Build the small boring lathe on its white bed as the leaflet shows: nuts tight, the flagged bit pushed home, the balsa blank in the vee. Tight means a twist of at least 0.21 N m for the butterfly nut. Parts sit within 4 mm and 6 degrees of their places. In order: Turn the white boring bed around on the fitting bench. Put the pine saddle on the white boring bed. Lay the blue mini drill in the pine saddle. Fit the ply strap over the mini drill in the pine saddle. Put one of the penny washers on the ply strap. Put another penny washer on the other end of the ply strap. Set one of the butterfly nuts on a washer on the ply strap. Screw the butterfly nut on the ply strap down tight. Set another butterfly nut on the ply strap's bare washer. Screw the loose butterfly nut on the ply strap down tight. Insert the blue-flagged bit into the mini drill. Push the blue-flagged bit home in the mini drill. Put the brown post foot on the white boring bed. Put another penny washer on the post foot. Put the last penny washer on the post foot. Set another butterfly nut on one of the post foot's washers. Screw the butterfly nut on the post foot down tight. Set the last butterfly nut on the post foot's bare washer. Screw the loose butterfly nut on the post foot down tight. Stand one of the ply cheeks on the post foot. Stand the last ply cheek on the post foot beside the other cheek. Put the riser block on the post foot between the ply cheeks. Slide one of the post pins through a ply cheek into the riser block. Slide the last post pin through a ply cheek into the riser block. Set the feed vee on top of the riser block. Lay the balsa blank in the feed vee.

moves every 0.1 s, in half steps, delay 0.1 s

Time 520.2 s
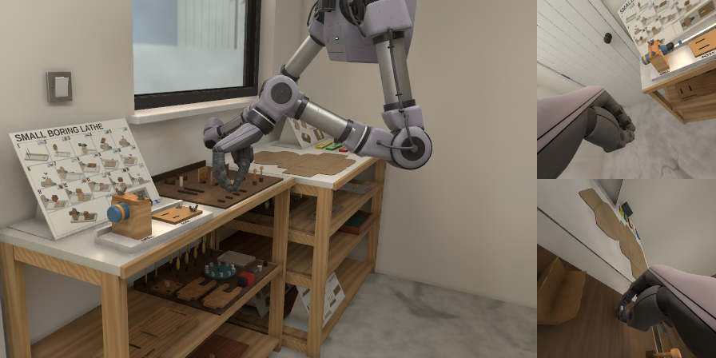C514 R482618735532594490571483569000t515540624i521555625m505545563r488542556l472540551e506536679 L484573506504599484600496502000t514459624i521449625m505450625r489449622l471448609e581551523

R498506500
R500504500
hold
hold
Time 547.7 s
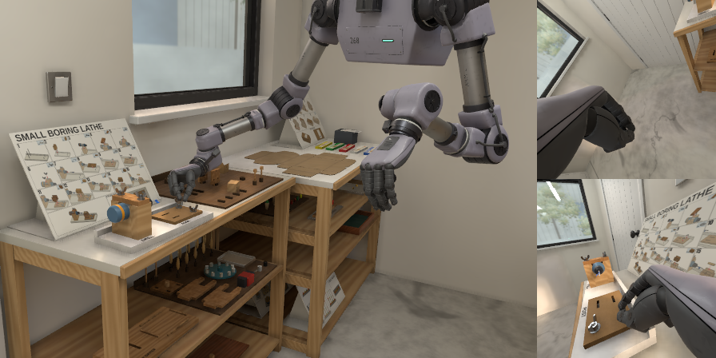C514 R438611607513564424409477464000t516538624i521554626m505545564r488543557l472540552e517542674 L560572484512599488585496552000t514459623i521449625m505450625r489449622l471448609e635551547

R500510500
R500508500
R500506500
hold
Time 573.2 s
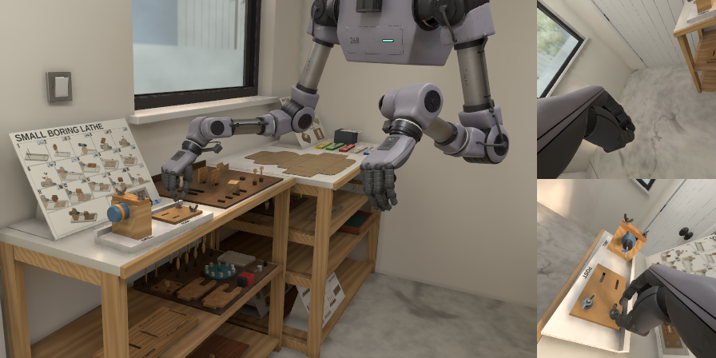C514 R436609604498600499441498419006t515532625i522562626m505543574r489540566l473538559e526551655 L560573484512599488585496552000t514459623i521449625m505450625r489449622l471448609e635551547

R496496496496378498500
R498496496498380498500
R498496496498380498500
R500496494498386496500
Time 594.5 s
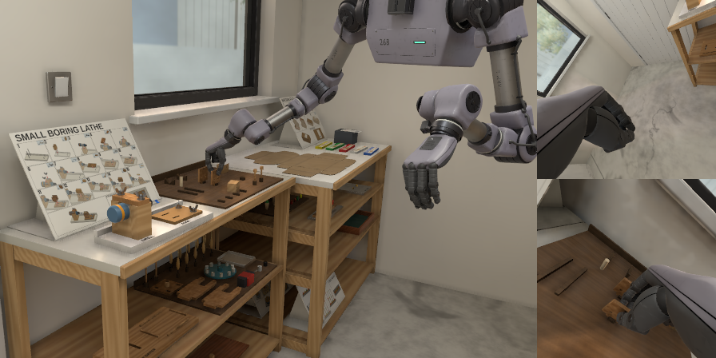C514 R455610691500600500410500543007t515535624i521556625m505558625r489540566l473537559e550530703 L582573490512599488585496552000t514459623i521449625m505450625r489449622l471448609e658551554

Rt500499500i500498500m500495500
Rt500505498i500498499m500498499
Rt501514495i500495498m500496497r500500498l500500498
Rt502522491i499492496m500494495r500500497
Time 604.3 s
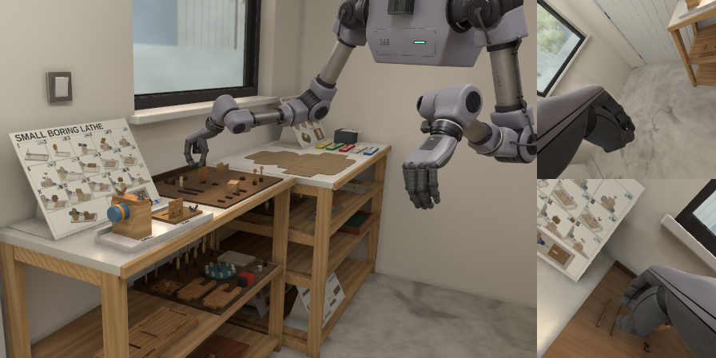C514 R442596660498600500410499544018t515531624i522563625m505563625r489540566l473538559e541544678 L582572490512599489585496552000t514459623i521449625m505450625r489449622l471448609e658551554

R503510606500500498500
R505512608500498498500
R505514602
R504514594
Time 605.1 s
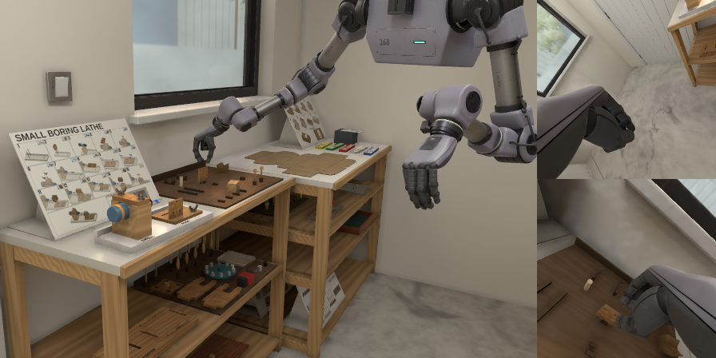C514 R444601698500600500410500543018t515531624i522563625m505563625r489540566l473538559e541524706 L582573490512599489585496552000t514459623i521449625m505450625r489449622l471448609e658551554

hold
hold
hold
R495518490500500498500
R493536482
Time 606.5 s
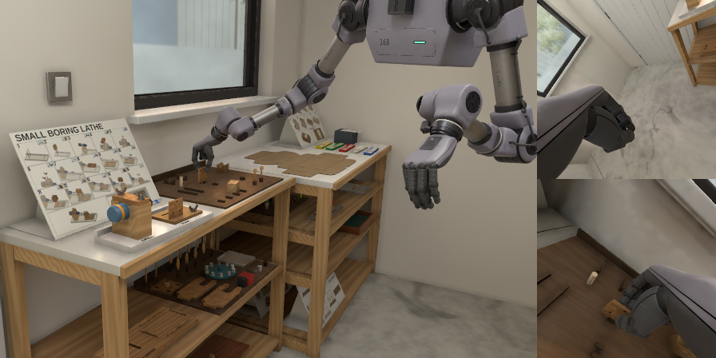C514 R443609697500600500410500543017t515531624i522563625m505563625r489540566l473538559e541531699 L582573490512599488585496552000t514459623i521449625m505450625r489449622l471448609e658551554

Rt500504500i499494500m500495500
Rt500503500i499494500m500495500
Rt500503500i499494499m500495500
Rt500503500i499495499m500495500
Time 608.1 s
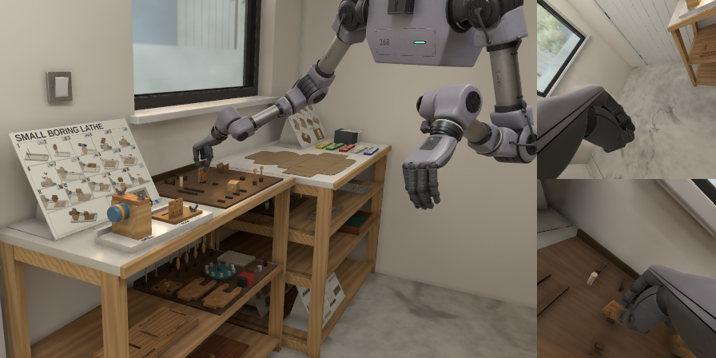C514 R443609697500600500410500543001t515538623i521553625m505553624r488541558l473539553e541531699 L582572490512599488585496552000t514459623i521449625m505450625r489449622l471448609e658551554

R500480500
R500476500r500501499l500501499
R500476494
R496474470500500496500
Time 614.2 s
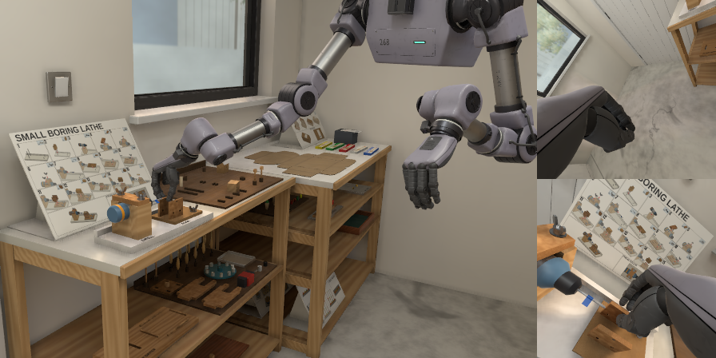C514 R430605587496600499412497548014t514532624i522561626m505561625r489540562l473539556e523534612 L582573490512599488585496552000t514459623i521449625m505450625r489449622l471448609e658551554

R500468500
Rr500500501
R500498500
hold
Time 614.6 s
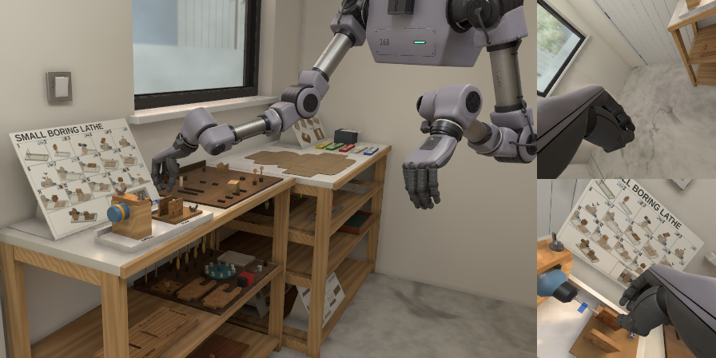C514 R430598587496600500412496548014t515532624i522561626m505561625r489540566l473538559e525536612 L582572490512599488585496552000t514459623i521449625m505450625r489449622l471448609e658551554

hold
hold
Ri500501500
Rt500494501i500508501m500496497
Rt500481503i502522503m500485484
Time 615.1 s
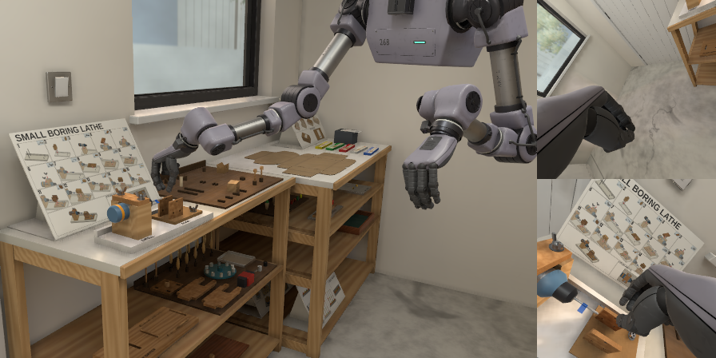C514 R430598587496600500412496548014t515532624i522562626m505561625r489540566l473538559e525535612 L582573490512599488585496552000t514459623i521449625m505450625r489449622l471448609e658551554

Rt500466501i503534501m500483466
Rt500463497i503533497m500487461
Rt501474496i502521496m500496470
hold
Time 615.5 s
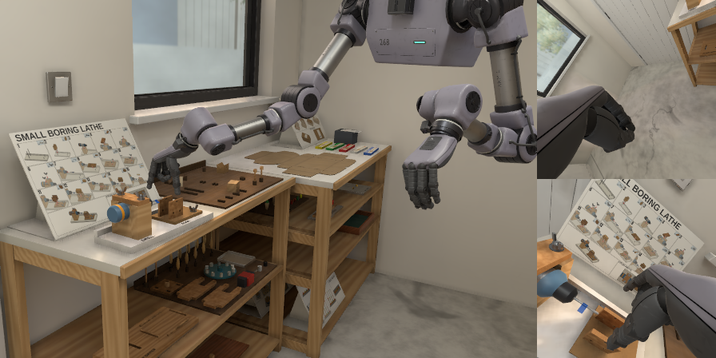C514 R430598587496600500412496548059t515496625i525598627m505542586r489540566l473538559e525535612 L582573490512599488585496552000t514459623i521449625m505450625r489449622l471448609e658551554

hold
Rm500501496
R502500506t500501500i500499500
R510498525498500500500t500505501i500495500
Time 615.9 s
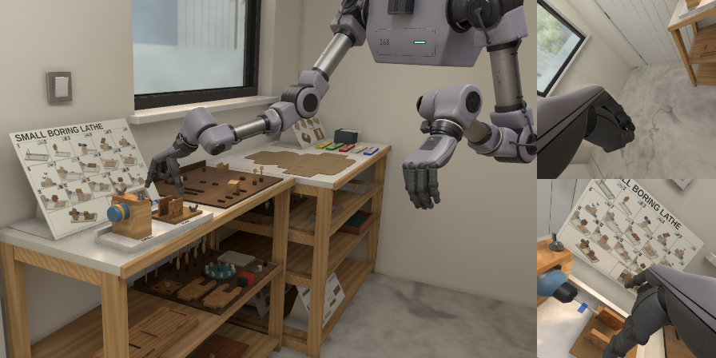C514 R430598587496600500412496548069t515488623i526603625m505543576r489540566l473538559e525535612 L582573490512599488585496552000t514459623i521449625m505450625r489449622l471448609e658551554

R521498549496498500500t499508501i499492500
R535498574494496500500t499510501i499493499
R542496589494496502500t500510500
R544498599494496500500t500510500i499495499
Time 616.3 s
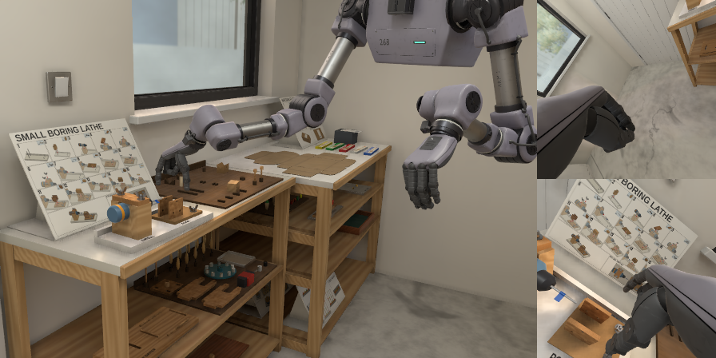C514 R435597598495600497412497547054t515498625i525592626m505543574r489540566l473538559e532543621 L582572490512599489585496552000t514459623i521449625m505450625r489449622l471448609e658551554

R545500601494494500500t500511500i499493500
R545502601494494500500t500511500i499491500
R547506601492496501500t500511500i499490500
R547508601492496501500t501503500i500496500
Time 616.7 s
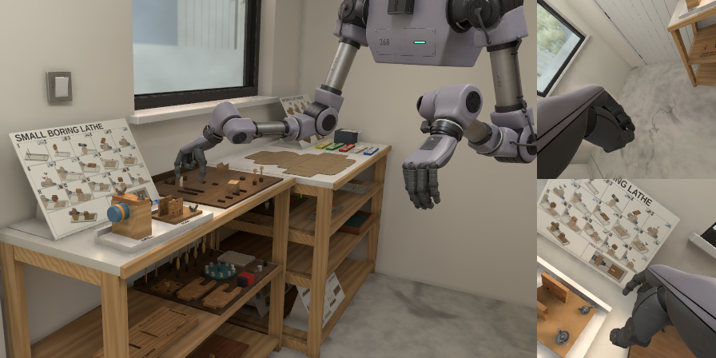C514 R445597619495600492410499543037t515511624i524583626m505543574r489540566l473538559e544551643 L582572490512599489585496552000t514459623i521449625m505450625r489449622l471448609e658551554

R544510599494494500500t501515498i499484498m500500498r500500498l500500498
R545512601494494500500t500499500i500498500m500501500r500499500l500499500
R544512599492496501500t499500500i500499500r500500501
R544514599492496501500m500500501r500500501l500500501
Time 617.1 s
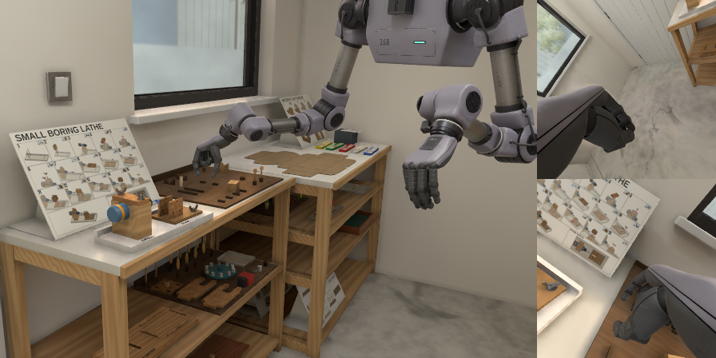C514 R454599640494599487408500540025t515519624i523573625m505544574r489540566l473537559e553550669 L582573490512599489585496552000t514459623i521449625m505450625r489449622l471448609e658551554

R545516601494494500500
R547518601494494500500
R547520601492496503500
R544524595492496503500
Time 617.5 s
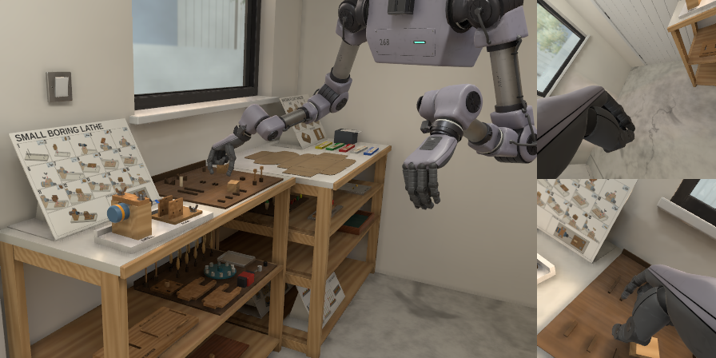C514 R463602659494598483407501537028t515516624i523576626m505543574r489540566l473538559e560538697 L582573490512599489585496552000t514459623i521449625m505450625r489449622l471448609e658551553

R542526595492494501500
R540524588494496500500
R533520576494496500500
R526518556
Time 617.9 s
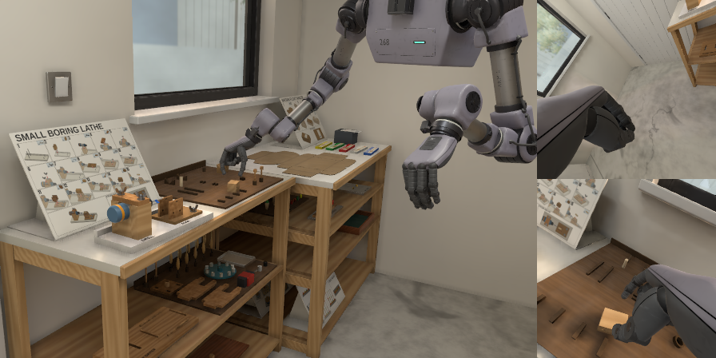C514 R473607680494597477406502533028t515516624i523576626m505543574r489540566l473538559e562520714 L582573490512599489585496552000t514459623i521449625m505450625r489449622l471448609e658551554

R519512541498498500500
R509506519
R502502506
hold
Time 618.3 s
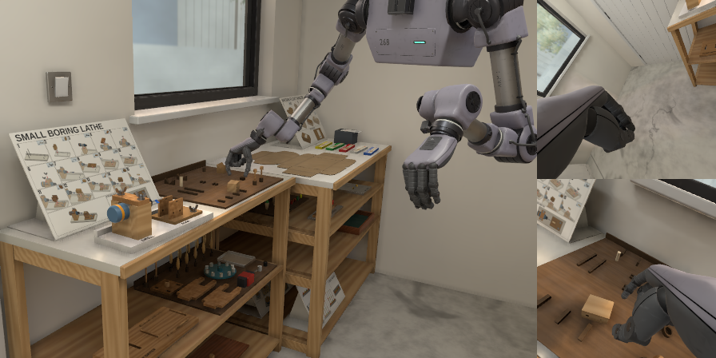C514 R476610687494597475405503532028t515516624i523576626m505543574r489540566l473538559e562515718 L582573490512599488585496552000t514459623i521449625m505450625r489449622l471448609e658551554

hold
R495514486
R490528475
R494534472
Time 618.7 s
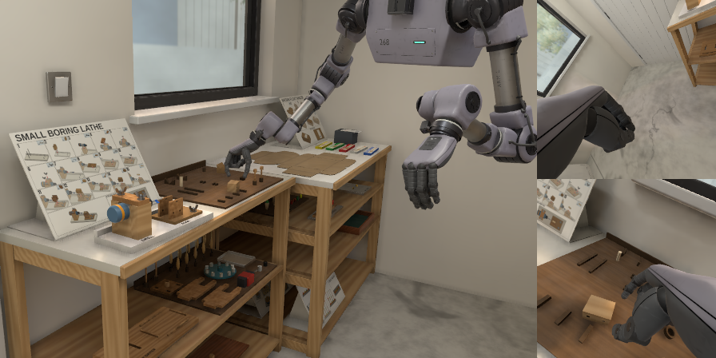C514 R475612685494597475405502532028t515516624i523576626m505543574r489540566l473538559e563517717 L582573490512599488585496552000t514459623i521449625m505450625r489449622l471448609e658551554

R495530482
R497518492
hold
hold
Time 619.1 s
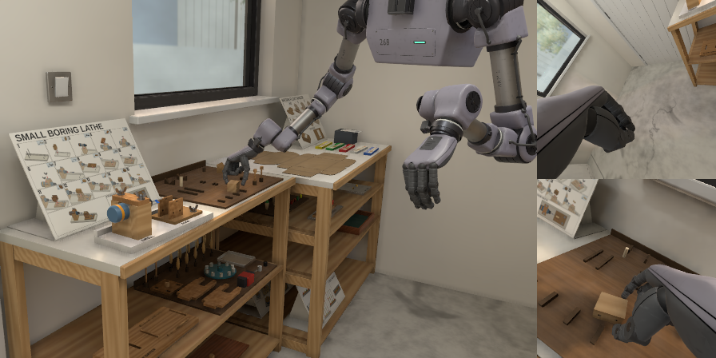C514 R474617682494597475405502532028t515516624i523576626m505543574r489540566l473538559e565526710 L582572490512599488585496552000t514459623i521449625m505450625r489449622l471448609e658551554

hold
R500502500498500500500t501503500i500498500
Rt500506500i499495500
hold
Rt500505500i500495500
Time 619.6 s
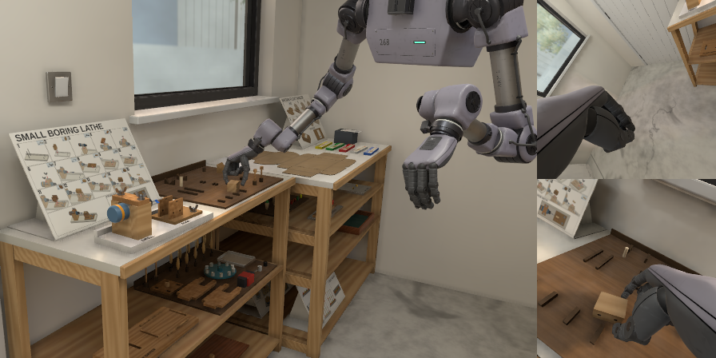C514 R474617682494596474405503532025t515519624i523574626m505543574r489540566l473538559e565526710 L582573490512599488585496552000t514459623i521449625m505450625r489449622l471448609e658551554

Rt500504500i499495500
Rt500504500i499495500
Rt500504500i500498500
Rt501505499i500494499
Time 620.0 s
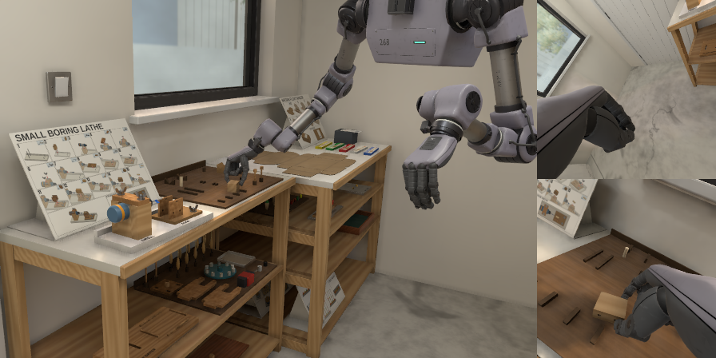C514 R474617682494596474405503532017t515524624i522568626m505543574r489540566l473538559e565526710 L582573490512599488585496552000t514459623i521449625m505450625r489449622l471448609e658551554

Rt502516496i499484495m500500497r500500497l500500498
Rt503525492i498474490
Rt503527491i498473489m500500497r500500497l500500497
Rt504528490i498472488m500500497r500500497
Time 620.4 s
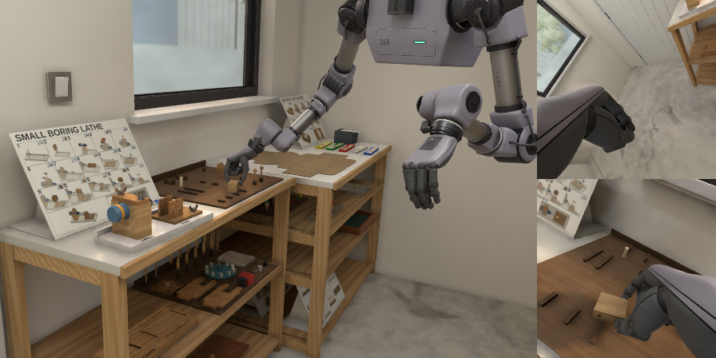C514 R474617682494596474405503532015t514525624i522567626m505543573r489540565l473538558e565526710 L582573490512599488585496552000t514459623i521449625m505450625r489449622l471448609e658551554

Rm500500497r500500497l500500498
Rm500500497r500500497l500500498
Rt507527491m500500497r500500497l500500498
R500498500
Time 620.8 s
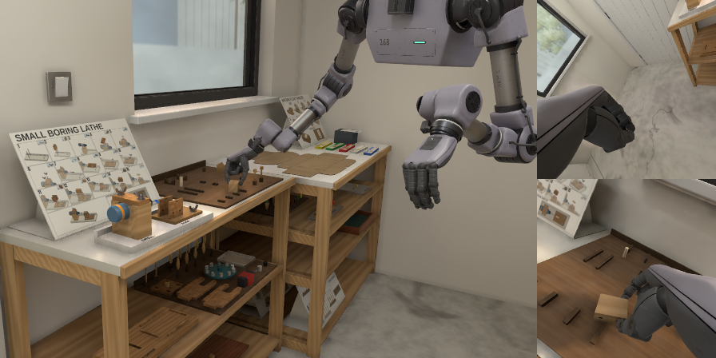C514 R474617682494596474405503532013t512527624i522567625m505544569r489540560l473538555e565526710 L582573490512599488585496552000t514459623i521449625m505450625r489449622l471448609e658551554

R500494500t508527491m500500497r500501497l500501498
R500490500
R500482502m500500497l500501498
R498478496m500501498r500501499
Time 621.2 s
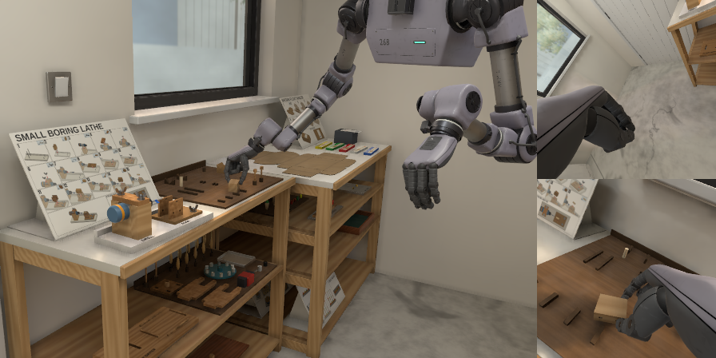C514 R474616682494596474405503532014t513526624i522567625m505544565r488541557l473539553e565525711 L582573490512599488585496552000t514459623i521449625m505450625r489449622l471448609e658551554

R488478471500504500500
R478482443500510498500m500501499r500502499l500501499
R471482420500512496500
R464480408500512496500
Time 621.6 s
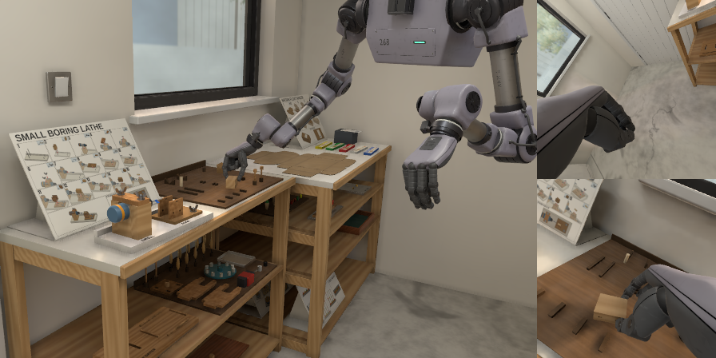C514 R472611676493596475406503535014t513526624i522567625m505545563r488542556l472539551e564526710 L582573490512599488585496552000t514459623i521449625m505450625r489449622l471448609e658551554

R462478402498512496500
R462478400498514496500
R464478402500514496500
R464478404500514498500
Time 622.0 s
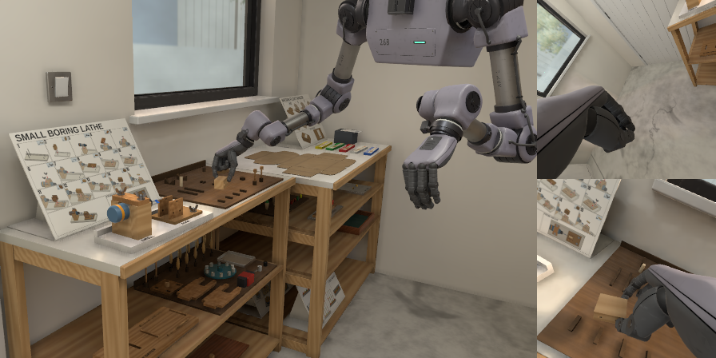C514 R464607656494596474410506544014t514526624i522567625m505545563r488543556l472540551e561540694 L582573490512599488585496552000t514459623i521449625m505450625r489449622l471448609e657551554

R464480404500514498500
R464480404498514496500
R464478404498514496500
R462478406500512496500
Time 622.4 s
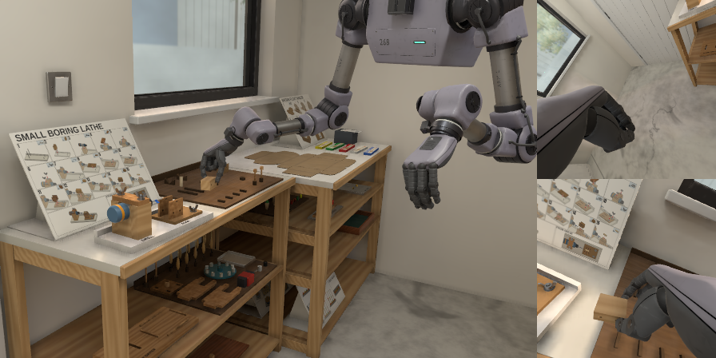C514 R457603636493596474416509553014t514526624i522567625m505545563r488543556l472540551e556550670 L582572490512599488585496552000t514459623i521449625m505450625r489449622l471448609e657551554

R462478402500514496500
R462478402500514498500
R464480404498514498500
R466480406498514498500
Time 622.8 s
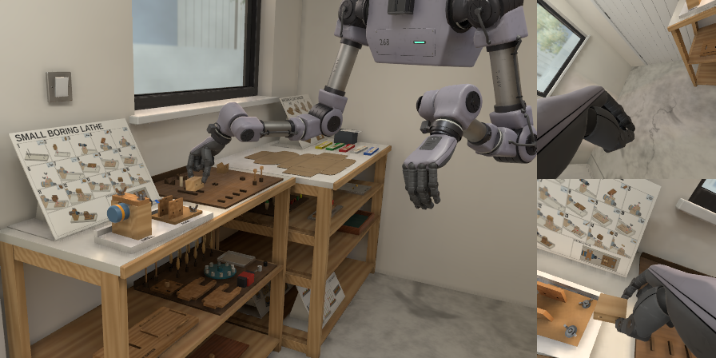C514 R449598616493596474422511561014t514526624i522567625m505545563r488543556l472540551e547552646 L582572490512599488585496552000t514459623i521449625m505450625r489449622l471448609e657551554

R469482418500512498500t508527490
R471486428500510498500
R481502451500506498500
R490514473
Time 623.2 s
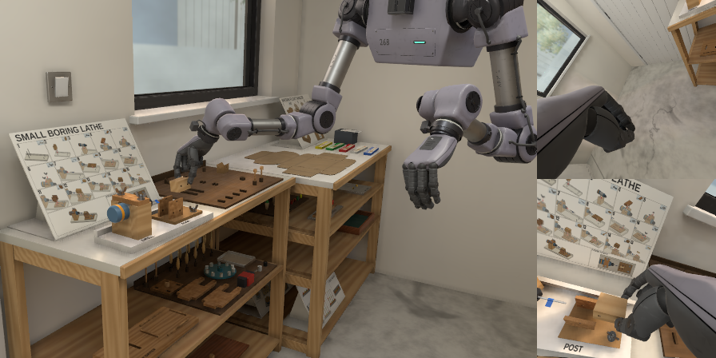C514 R442594598493596474427513568015t516526624i522567625m505545563r488543556l472540551e539548627 L582572490512599488585496552000t514459623i521449625m505450625r489449622l471448609e658551554

R497514490500502500500t504528490
hold
hold
hold
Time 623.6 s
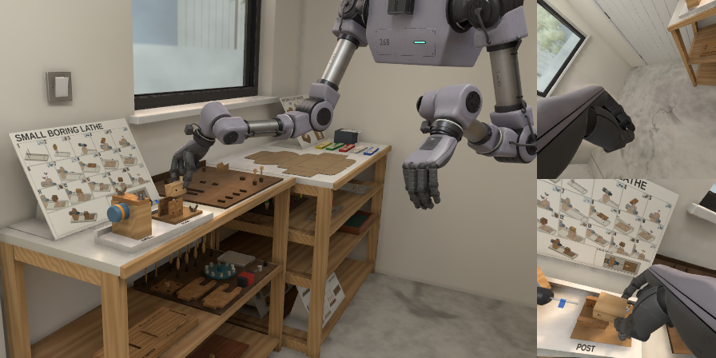C514 R441596594493596474429513569015t515526624i522567625m505545563r488543556l472540551e537546624 L582572490512599488585496552000t514459623i521449625m505450625r489449622l471448609e658551554

R500502500498498500500
R500506502496492504500
R502508506493484508500
R502510506494486506500
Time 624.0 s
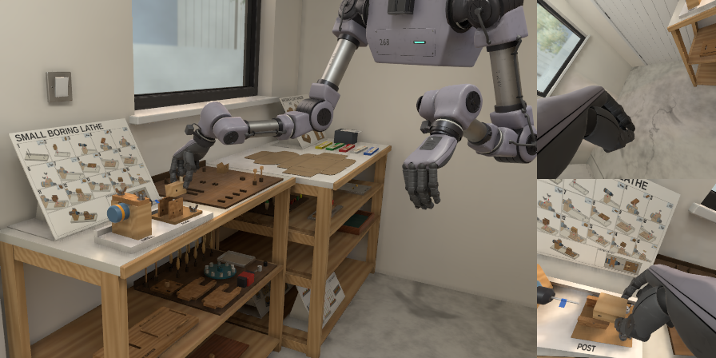C514 R440597594492596473427513567015t515526624i522567625m505545563r488543556l472540551e538547625 L582572490512599488585496552000t514459623i521449625m505450625r489449622l471448609e658551554

R498512504
R494510502
R494506502500500504500
R498506502503500508500
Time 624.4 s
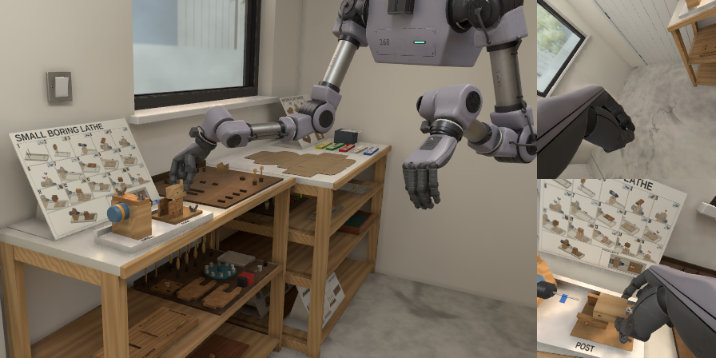C514 R440599595491595470423513562015t515526624i522567625m505545563r488543556l472540551e539548628 L582572490512599488585496552000t514459623i521449625m505450625r489449622l471448609e658551554

R504508500505500510500
R506510498507500510500
R504508498505502510500
R504506496503500508500
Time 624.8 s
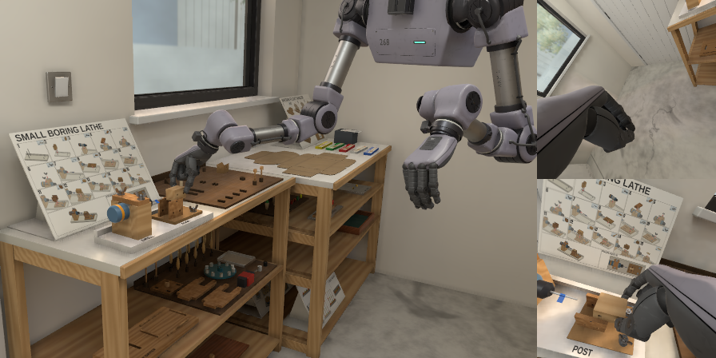C514 R440601595486595473422506562015t515526624i522567625m505545563r488543556l472540551e541548627 L582573490512599488585496552000t514459623i521449625m505450625r489449622l471448609e658551554

hold
hold
hold
hold
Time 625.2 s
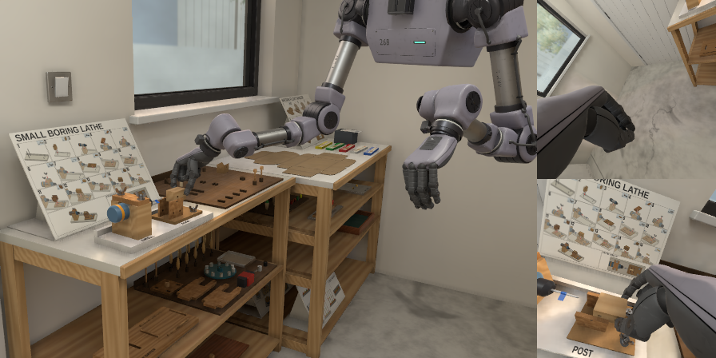C514 R441601595482595474422503562015t515526624i522567625m505545563r488543556l472540551e543549627 L582573490512599488585496552000t514459623i521449625m505450625r489449622l471448609e658551554

R500514502
R500530500
R500538500
R500536500
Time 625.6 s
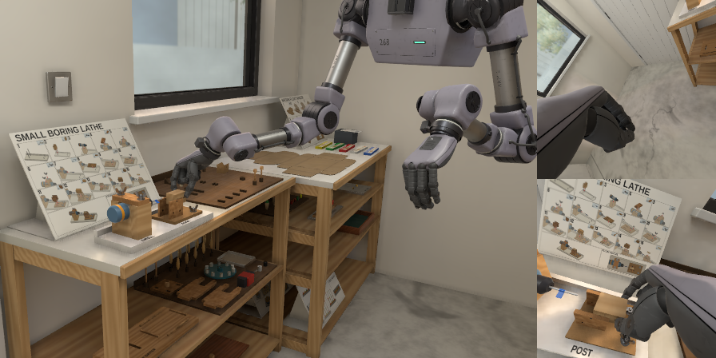C514 R441604595483595474422503562015t515526624i522567625m505545563r488543556l472540551e542549627 L582573490512599488585496552000t514459623i521449625m505450625r489449622l471448609e658551554

R500532500
R500526500
R500514500
hold
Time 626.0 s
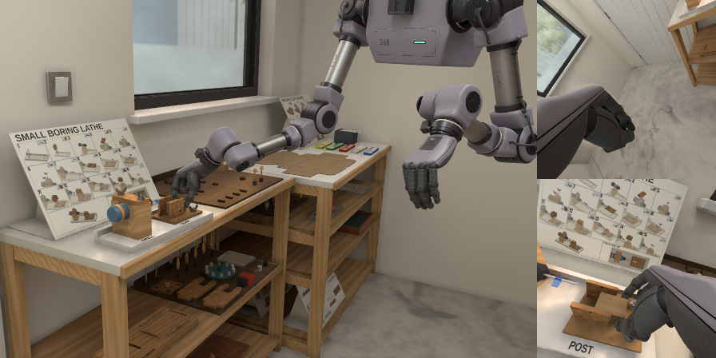C514 R441611595483595474422503562015t515526624i522567625m505545563r488543556l472540551e541548627 L582573490512599488585496552000t514459623i521449625m505450625r489449622l471448609e658551554

hold
hold
hold
R500502500
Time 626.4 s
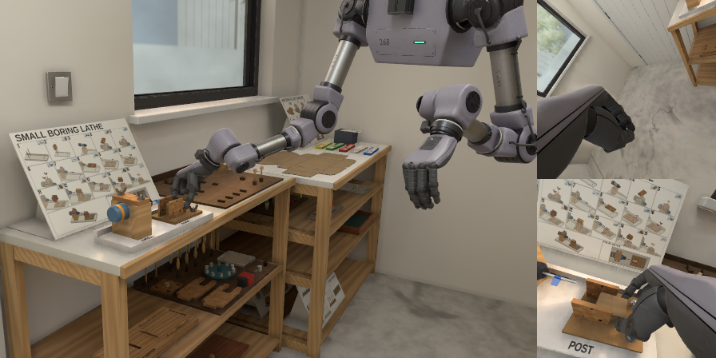C514 R441612595482595474422503562015t515526624i522567625m505545563r488543556l472540551e541548627 L582573490512599488585496552000t514459623i521449625m505450625r489449622l471448609e658551554

hold
hold
R500502502
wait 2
R500502500t502514497i499485496
Rt499500500i500499500
Rt500499500i500501500
hold
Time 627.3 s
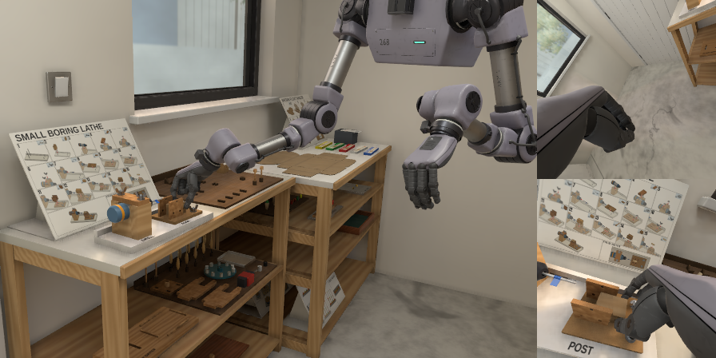C514 R440612595482595474422503562016t515525624i522567626m505545563r488543556l472540551e541548627 L582573490512599488585496552000t514459623i521449625m505450625r489449622l471448609e658551554

Rt501500500i500501500
hold
Rt500495500i500504500m500500501
Rt500493500i501507500m500499505r500498505l500499504
Rt500495500i501506500m500498507r500499505l501498505
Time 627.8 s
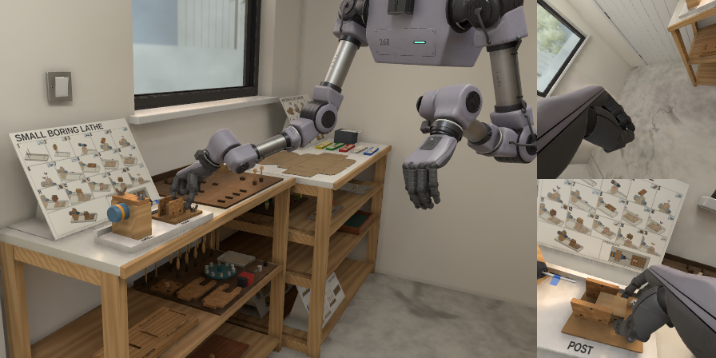C514 R441612595482595474422503562019t515523624i522569626m505545563r488543556l472540551e541548627 L582573490512599488585496552000t514459623i521449625m505450625r489449622l471448609e658551554

Rt500498500i500502500m500498508r500499505l501498506
R502496504i500499500m500500506r500499505l500499504
R505488510t500501500m500501504r500499505l500500503
R511486513r500499504l500500502
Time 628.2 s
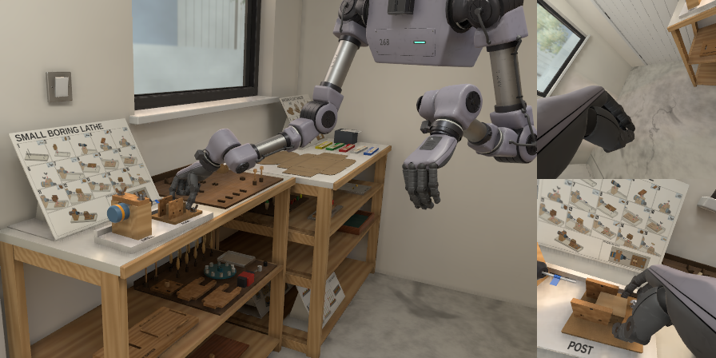C514 R441612595482595474422503562026t515518624i523575626m505543572r488541562l473538557e541548627 L582572490512599488585496552000t514459623i521449625m505450625r489449622l471448609e658551554

R517490515
R523498509m500500501
R524500496
R523502484
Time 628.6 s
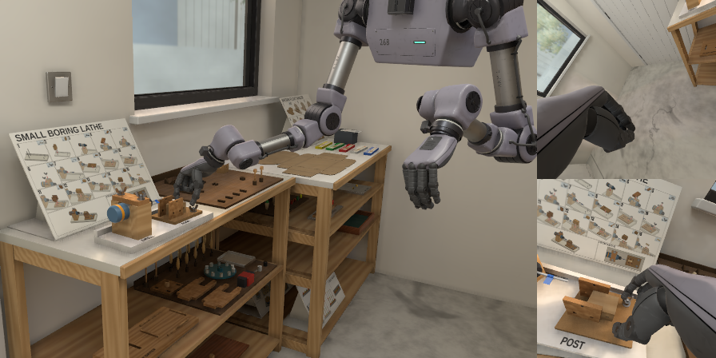C514 R444610598482595474422503562025t515519624i523574626m505544574r489540566l473538559e545550630 L582573490512599488585496552000t514459623i521449625m505450625r489449622l471448609e658551554

R519502481
R511504479
R498504476
R488502473
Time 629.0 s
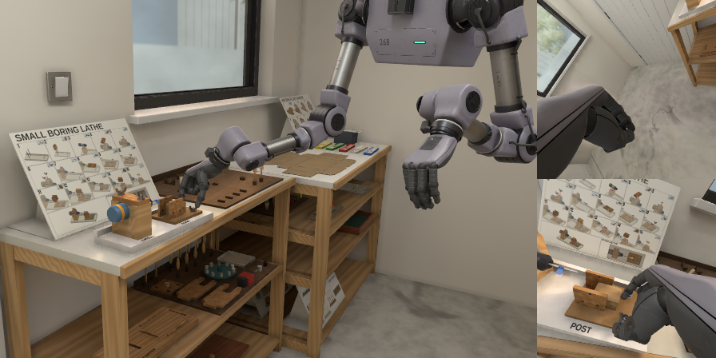C514 R448610594482595474422503562025t515519624i523574626m505544574r489540566l473538559e548550627 L582573490512599488585496552000t514459623i521449625m505450625r489449622l471448609e658551554

R484502475
R489502481
hold
hold
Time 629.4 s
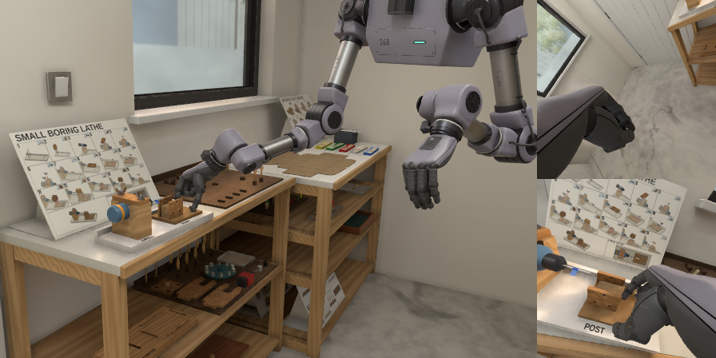C514 R445611589482595474422503562025t515519624i523574626m505544574r489540566l473538559e545549623 L582572490512599488585496552000t514459623i521449625m505450625r489449622l471448609e658551554

hold
R505492508
R507480514
R507472516
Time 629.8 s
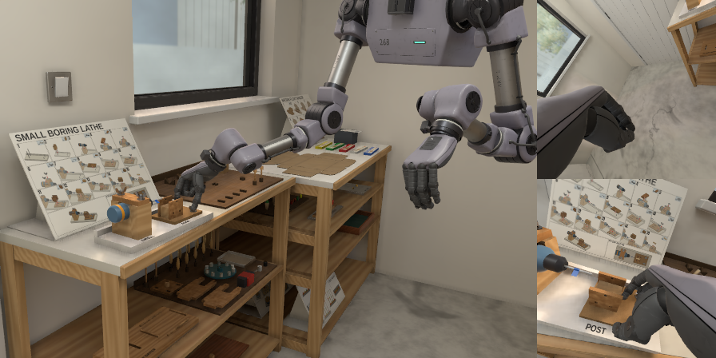C514 R446610589482595474422503562025t515519624i523574626m505544574r489540566l473538559e545549624 L582572490512599488585496552000t514459623i521449625m505450625r489449622l471448609e658551554

R505470510
R502480504
hold
hold
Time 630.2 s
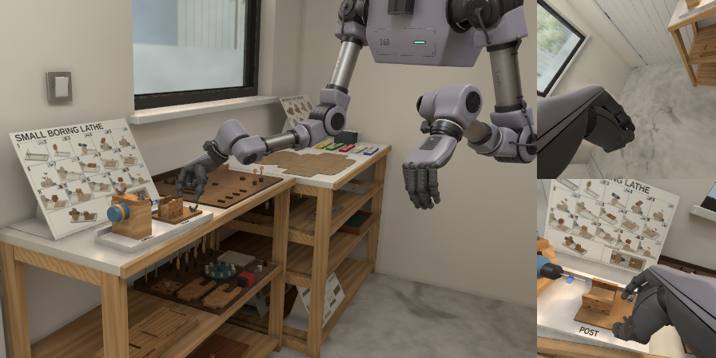C514 R447605592482595474422503562025t515519624i523574626m505544574r489540566l473538559e548550626 L582573490512599488585496552000t514459623i521449625m505450625r489449622l471448609e658551554

hold
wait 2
R509498519510498497500t500503500i500496500
R521498543522496495500t500505500i500495500
R532498568534492494500i500494500
